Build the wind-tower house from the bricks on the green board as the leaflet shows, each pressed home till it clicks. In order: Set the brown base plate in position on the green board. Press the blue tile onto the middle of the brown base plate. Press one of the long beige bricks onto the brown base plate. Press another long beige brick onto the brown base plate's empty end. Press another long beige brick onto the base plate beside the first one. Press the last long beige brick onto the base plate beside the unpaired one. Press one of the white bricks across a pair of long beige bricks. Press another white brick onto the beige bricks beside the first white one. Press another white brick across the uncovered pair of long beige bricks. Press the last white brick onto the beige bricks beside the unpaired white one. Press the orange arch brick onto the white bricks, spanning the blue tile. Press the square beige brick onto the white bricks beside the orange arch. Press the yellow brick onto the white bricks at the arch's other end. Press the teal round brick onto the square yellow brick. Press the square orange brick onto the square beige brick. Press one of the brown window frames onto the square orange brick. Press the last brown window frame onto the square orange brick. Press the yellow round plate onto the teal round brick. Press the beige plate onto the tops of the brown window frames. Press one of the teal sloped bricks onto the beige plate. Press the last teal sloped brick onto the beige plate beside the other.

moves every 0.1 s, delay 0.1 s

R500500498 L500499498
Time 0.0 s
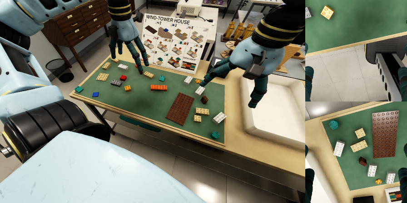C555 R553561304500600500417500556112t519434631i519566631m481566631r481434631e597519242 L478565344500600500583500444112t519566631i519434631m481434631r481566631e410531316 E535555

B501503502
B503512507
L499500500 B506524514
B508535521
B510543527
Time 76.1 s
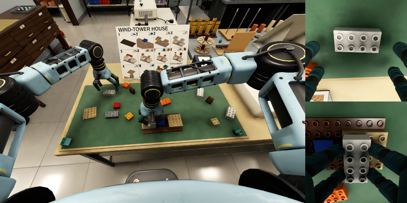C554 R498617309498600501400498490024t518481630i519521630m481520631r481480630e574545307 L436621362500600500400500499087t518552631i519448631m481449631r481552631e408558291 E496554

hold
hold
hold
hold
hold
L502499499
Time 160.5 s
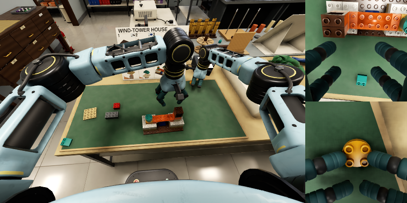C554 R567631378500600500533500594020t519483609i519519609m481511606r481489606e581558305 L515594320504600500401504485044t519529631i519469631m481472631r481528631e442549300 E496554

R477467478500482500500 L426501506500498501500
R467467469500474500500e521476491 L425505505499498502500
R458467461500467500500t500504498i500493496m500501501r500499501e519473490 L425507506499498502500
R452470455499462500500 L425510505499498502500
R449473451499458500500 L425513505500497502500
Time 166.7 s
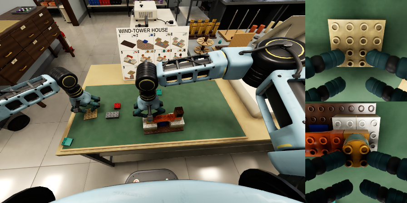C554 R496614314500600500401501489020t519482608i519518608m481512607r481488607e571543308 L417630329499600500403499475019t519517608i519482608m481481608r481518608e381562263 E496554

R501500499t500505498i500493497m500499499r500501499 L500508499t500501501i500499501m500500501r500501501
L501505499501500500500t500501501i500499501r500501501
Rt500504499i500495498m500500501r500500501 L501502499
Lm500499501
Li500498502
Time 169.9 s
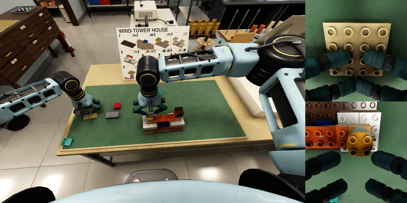C554 R498608316500600501401500489032t519476610i519524610m481520609r481480609e573541307 L417634329500600500403500475012t519514609i519486609m481494607r481505607e381563263 E496554

R540493552500503500500e523499493 L506480499e500491502
R544497556500503500500m500502501r500498501 L512472498
R545501559500503500500r500499501 L526465497500501500500i500513491
R546503560500503500500 L540461495500502500500t500492495i500512491m500508494r500492494
R546506560501504500500 L553461493i500513491m500509493r500491493
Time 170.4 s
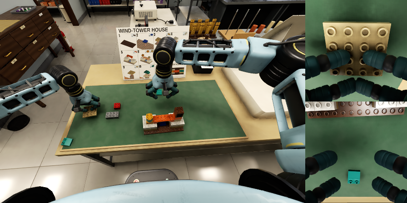C554 R512605336500600500400500492037t519473611i519526611m481527611r481473611e581541304 L420625329500600501403500475012t519514609i519486609m481494607r481505607e381560263 E496554

R547507560501504500500 L562463492499502500500i500513490
R547508560501504499500e494507503 L567466491499503500500
R546509559501503499500 L570468491
R541509554501503499500 L571472491500503499500e532492538
R536508547 L572473491500503499500e536491538
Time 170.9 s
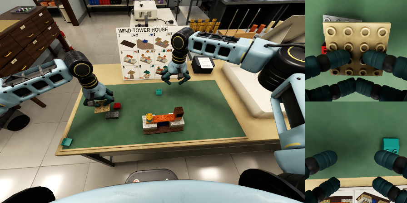C554 R529608360500600499400500497037t519473611i519526611m481527611r481473611e581545305 L443611326499600500402499478012t519514609i519486609m481494607r481505607e388557274 E496554

R528507536502502499500 L572476491500503499500e543491539
R520504525 L573477490500503499500e547492537
R512503514 L573479490500503499500e551491535
L574480490500503499500
R502500502501500500500 L574482490500503499500
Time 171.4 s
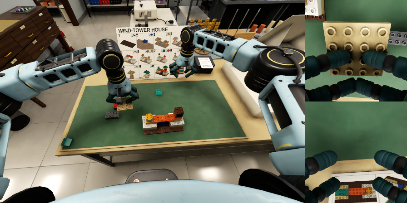C554 R540611374500600499400500500037t519473611i519526611m481527611r481473611e575548307 L472601323499600500402499482012t519514609i519486609m481494607r481505607e404554289 E496554

L574484490500503499500
L575486489500503499500
L575489490500503499500
L575493490
L572498490501503499500e568495503
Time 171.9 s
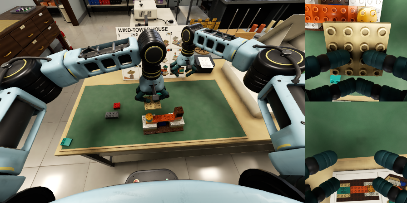C554 R540610375500600500400500500037t519473611i519526611m481527611r481473611e575548307 L502595320499600500401499486012t519514609i519486609m481494607r481505607e429550299 E496554

L563506491e557498498
L551513493501502498500e546501496
L533518495
L518518498
L507513499
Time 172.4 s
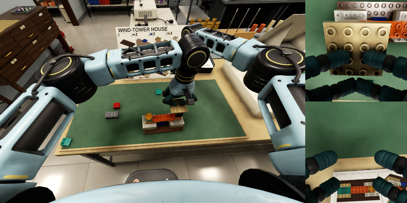C554 R540610375500600500400500500037t519473611i519526611m481527611r481473611e574548307 L525597317499600499401499489012t519514609i519486609m481494607r481505607e451549299 E496554

hold
Lt500494497i500510493m500506496r500494496
L499501499t500496498i500507495m500503498r500497498
hold
hold
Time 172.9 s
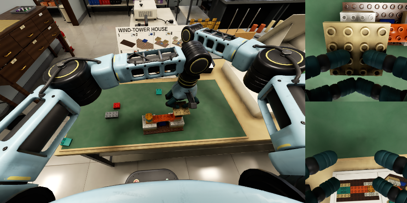C554 R540610375500600500400500500037t519473611i519526611m481527611r481473611e575548307 L528600317500600500401500489012t519514609i519486609m481494608r481505608e453550299 E496554

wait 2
R498499498
L497500498
R498499498
R498499498
hold
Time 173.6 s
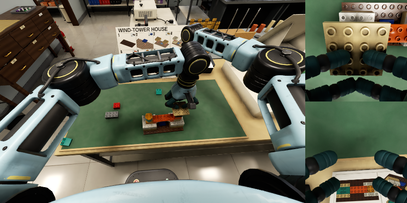C554 R540610375500600500400500500037t519473611i519526611m481527611r481473611e574548307 L527601317501600500401501489012t519514609i519486609m481494608r481506608e452551299 E496554

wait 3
L500500500501500501500
L500501499
L499502498
L498502498
L497501499
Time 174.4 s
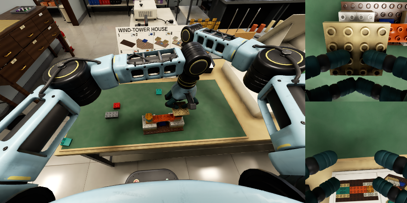C554 R540610375500600500400500500037t519473611i519526611m481527611r481473611e574548307 L527601317500600501401500489012t519514609i519486609m481494608r481506608e453551299 E496554

L498501501
L500500501
L501501500
L501501499
L500503498
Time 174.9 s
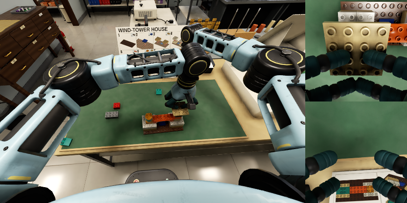C554 R540610375500600500400500500037t519473611i519526611m481527611r481473611e574548307 L527602317500600501401500489012t519514609i519486609m481494608r481506608e453551299 E496554

L499505498i500508494m500505496r500495496
L499507498t500495497i500509494m500506496r500494496
L499509498t500494497i500510493m500507495r500493495
Lt500493496i500511493m500508494r500492494
Lt500492495i500512492m500509493r500491493
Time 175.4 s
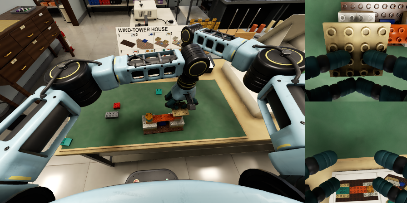C554 R540610375500600500400500500037t519473611i519526611m481527611r481473611e574548307 L527603317500600501401500489012t519515609i519487608m481494608r481505608e453552299 E496554

L499502499i500513491m500510492r500490492
L499499499t500492496
hold
L499499498
hold
hold
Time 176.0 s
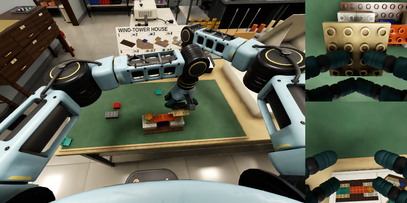C554 R540610375500600500400500500037t519473611i519526611m481527611r481473611e574548307 L527603317500600500401500489012t519514608i519486608m481494607r481505607e453552299 E496554

Lt500494496i500510493m500507494r500493494
Lt500498499i500504498m500503498r500498498
L499499499t500501500i500499500m500499500r500501500
Lt500503500i500497500m500498500r500502500
hold
Lt500501500i500498500m500498500r500502500
L499499499t500498500i500502500m500494500r500506500
L499496499r500506500
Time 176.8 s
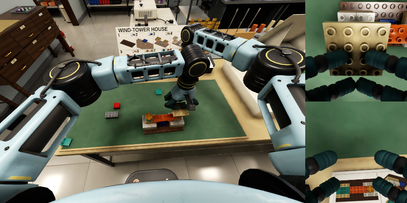C554 R540610375500600500400500500037t519473611i519526611m481527611r481473611e574548307 L527603317500600501401500489016t519516608i519484608m481492608r481508608e453551299 E496554

L499492499
L499489499m500497501r500503501
L499488499i500500501
L499491499t500500501
hold
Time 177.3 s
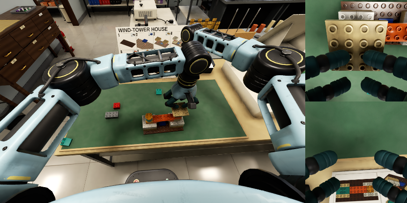C554 R540610375500600500400500500037t519473611i519526611m481527611r481473611e574548307 L527600317500600501401500489012t519514608i519486608m481486608r481514608e453550299 E496554

Lr500501500
hold
hold
R497500498 L497494498500501499500
R493500497 L494488497500502499500
R488501495 L484483495500506500500
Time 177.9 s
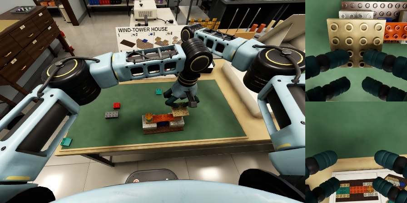C554 R540610375500600500400500500037t519473611i519526611m481527611r481473611e574548307 L527598317500600501401500489013t519514609i519485609m481486609r481515609e453550299 E496554

R483502493 L473481492500511500500
R477503492 L458483489500517500500
R471504490 L445487486500521500500e445498501
R465506489 L436492484500525500500e436499497
R460508487 L431497482500527501500
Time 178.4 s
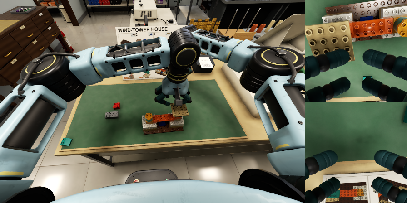C554 R533611373500600500400500500037t519473611i519526611m481527611r481473611e572548307 L516592314501600501400501505013t519514609i519485609m481486609r481515609e440548300 E496554

R459510487 L429501481499528501500
R459511486 L429504481499529502500
R462512487 L429506481499529502500
R466512488 L429508481499529502500
R472513490e479505502 L430510481499528501500
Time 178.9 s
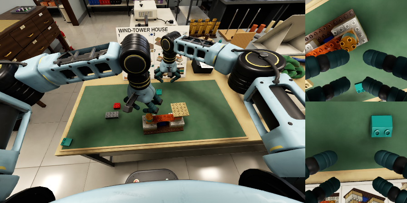C554 R518616369500600500400500500037t519473611i519526611m481527611r481473611e565551308 L489592308502600502409501542013t519514609i519485609m481486609r481515609e414551294 E496554

R478513492 L430511481499528501500
R486511495 L431513481499528501500
R492509497 L431514481499528502500
L432515482499528502500
R499503498 L432517483499528502500
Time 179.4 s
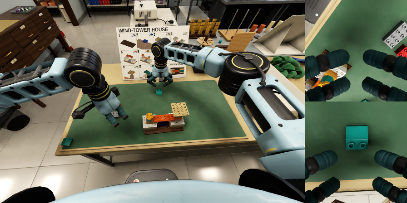C554 R509621366500600500400500500037t519473611i519526611m481527611r481473611e559553309 L461597301502600501432501573013t519514609i519485609m481486609r481515609e389555276 E496554

L432518487500528502500
L432520491500527502500
L432521491500527502500
L433523488500526501500
L436526483500525501500
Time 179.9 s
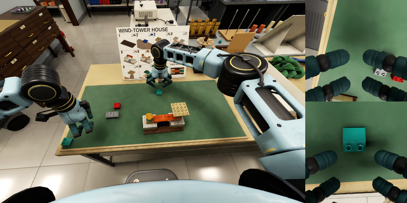C554 R509622366500600500400500500037t519473611i519526611m481527611r481473611e559553309 L434605296502600500464501593013t519514609i519485609m481486609r481515609e375555248 E496554

L441528479500524501500
L451529478500520502500
L463529480500516502500
L476526486500511501500
L486521491500507501500
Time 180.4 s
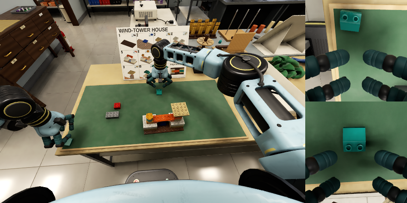C554 R509622366500600500400500500037t519473611i519526611m481527611r481473611e559553309 L412616290501600499494501600013t519514609i519485609m481486609r481515609e373550225 E496554

L493514495
hold
R501499499
hold
hold
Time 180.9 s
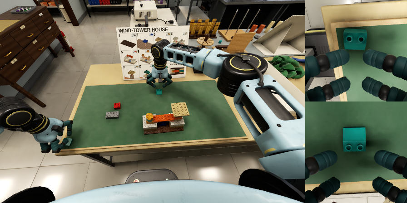C554 R509622366500600500400500500037t519473611i519526611m481527611r481473611e559553309 L408622287501600499500501600013t519514609i519485609m481486609r481515609e374549222 E496554

hold
hold
R502500499 L502499499
R503500499 L503499500
L503499500
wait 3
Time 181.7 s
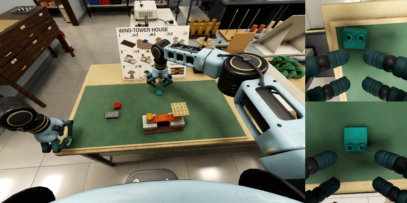C554 R509622366500600500400500500037t519473611i519527611m481527611r481473611e559553309 L409622288500600499500501600013t519514609i519485609m481486609r481515609e373549222 E496554

Rt500499501i500501501m500501501r500499501
Rt500492509i500508509m500508509r500492509
Rt500479518i500522518m500522518r500478518
Rt500470518i500529519m500529518r500471518
Rt500472511i500531512m500530512r500470512
R501499499
Rt500490500i500512501m500512501r500488501
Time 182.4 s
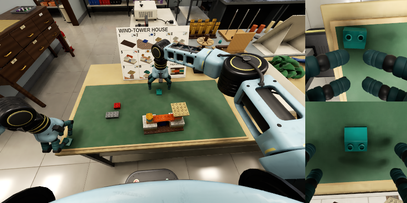C554 R509622366500600500400500500101t519440631i519558631m481558631r481442631e559553309 L409622288500600499500501600013t519514609i519485609m481486609r481515609e373549222 E496554

Ri500505500
hold
Rt500511500i500490500m500490500r500510500
R501500499t500513500i500488500m500488500r500512500
R501501499t500512500i500489500
Rt500511499i500490499m500490499r500510499
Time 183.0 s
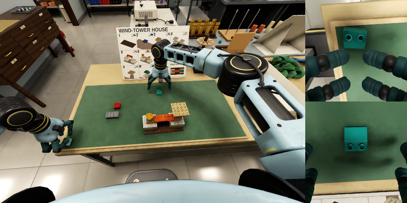C554 R509622366500600500400500500100t519443631i519559632m481559632r481441632e559553309 L409622288500600499500501600013t519514609i519485609m481486609r481515609e373549222 E496554

R501501498t500512500i500489500m500490500r500510500
R501501498500499500500t500512500i500489500m500489500r500511500
R501502498t500513500i500488500m500489500r500511500
Rt500512500i500489500m500489500r500511500
R501501499t500511500i500489500m500489500r500511500
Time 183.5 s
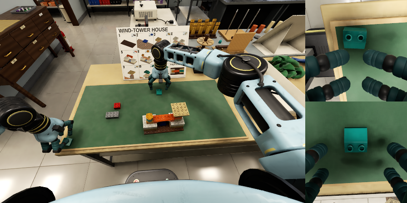C554 R509623366500600500400500499067t519460631i519544631m481544631r481456631e559554309 L409622288500600499500501600013t519514609i519485609m481486609r481515609e373549222 E496554

R501501499t500505500i500489500m500489500r500511500
R501502499t500504500i500495500m500495500r500505500
R501504499i500495500m500495500r500505500
R501507499t500503499i500496499m500496499r500504499
R501509499t500509498i500486497m500486497r500514497
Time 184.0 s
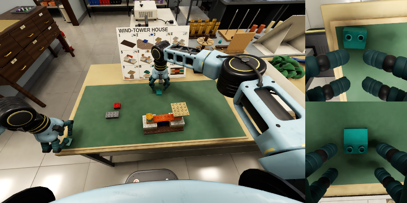C554 R509624366500600500400500499045t519471631i519532631m481533632r481467632e559554309 L409622288500600499500501600013t519514609i519485609m481486609r481515609e373549222 E496554

R501510499t500499500i500498500m500498500r500502500
R501509499t500498500
R501507499t500495501i500505501
hold
Rm500501500r500499500
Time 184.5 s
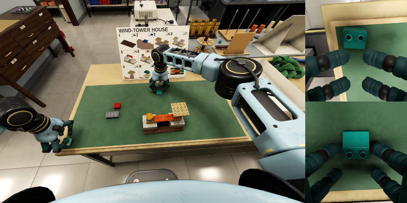C554 R509627366500600500400500499039t519472630i519527631m481528631r481472631e558556309 L409622288500600499500501600013t519514609i519485609m481486609r481515609e373549222 E496554

hold
hold
Rt500505500i500495500m500495500r500505500
hold
Ri500495500m500495500r500505500
Rt500505500i500495500m500495500r500505500
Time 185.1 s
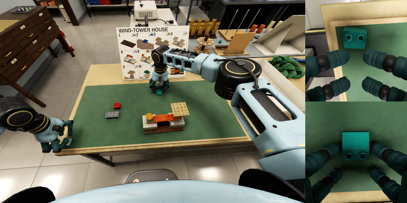C554 R509628366500600500400500499035t519474631i519526631m481526631r481474631e558556309 L409622288500600499500501600013t519514609i519485609m481486609r481515609e373549222 E496554

Ri500495500m500495500r500505500
Rt500505500i500495500m500495500r500505500
Rt500499500i500501500m500495500r500505500
Rm500495500r500505500
Rm500495500r500505500
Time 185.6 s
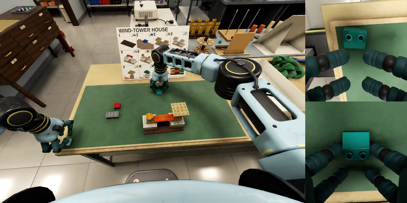C554 R509628366500600500400500499030t519477631i519523632m481519631r481481631e558556309 L409622288500600499500501600013t519514609i519485609m481486609r481515609e373549222 E496554

Ri500499500m500495500r500505500
Ri500499500m500495500r500505500
Rm500495500r500505500
Rm500495500r500505500
Rm500495500r500505500
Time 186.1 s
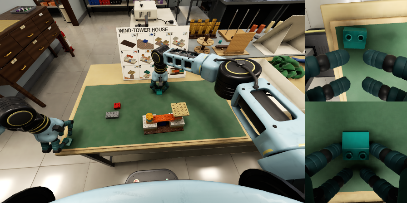C554 R509628366500600500400500499031t519476631i519523631m481512631r481488631e558556309 L409622288500600499500501600013t519514609i519485609m481486609r481515609e373549222 E496554

Rm500495500r500505500
Rm500495500r500505500
Rt500510497i500484495m500486493r500514493
Rt500523490i500465483m500470479r500530479
Rt500533483i500453469m500459463r500541463
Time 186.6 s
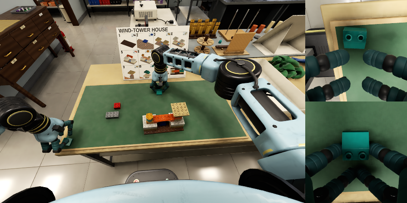C554 R509628366500600500400500499027t519478631i519521631m481506631r481494631e558556309 L409622288500600499500501600013t519514609i519485609m481486609r481515609e373549222 E496554

Rt500532483i500454468m500460463r500540463
hold
hold
R501494498
R501488498
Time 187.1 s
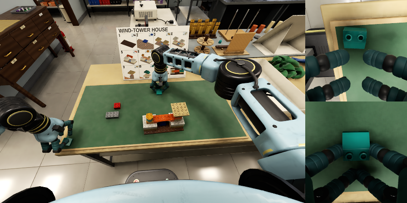C554 R509628366500600500400500499024t519480629i519520631m481505630r481495630e558556309 L409622288500600499500501600013t519514609i519485609m481486609r481515609e373549222 E496554

R502478496500498500500
R503469492500494501500
R506461484500486501500
R509456474500478501500e532473497
R513454463500468501500e541470493
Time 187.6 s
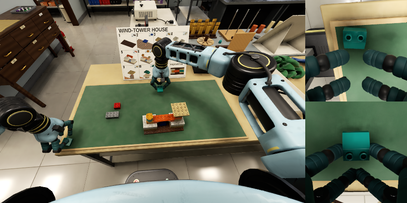C554 R510617363500600501401500490024t519480629i519520631m481505630r481495630e563552309 L409622288501600499500501600013t519514609i519485609m481486609r481515609e374549222 E496554

R516455454499461500500
R518457448499455500500
R520460444498451500500
R521464441498448500500
R521467439497446500500e539487481
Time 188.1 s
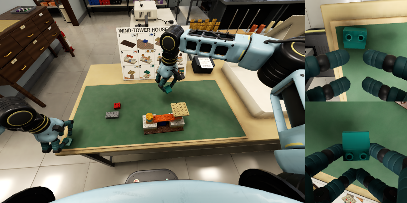C554 R516600345499600501421499439024t519480629i519521631m481505630r481495630e580542305 L409622288501600499500501600013t519514609i519485609m481486609r481515609e373549222 E496554

R521471439497446500500
R520475440497447500500 L501499499
R519482445497451500500t500530485i500454467
R517489451498457499500
R514498461498465499500
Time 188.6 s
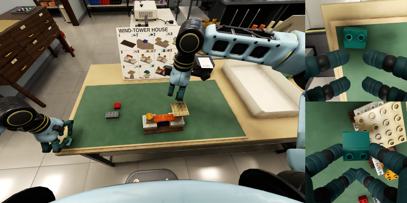C554 R524590323499600498480498402024t519480629i519520631m481505630r481496630e595538297 L409622288501600499500501600013t519514609i519485609m481486609r481515609e373549223 E496554

R511506470498473499500
R507512481498483500500e508504495
R504514489 Le499503500
R502511495
hold
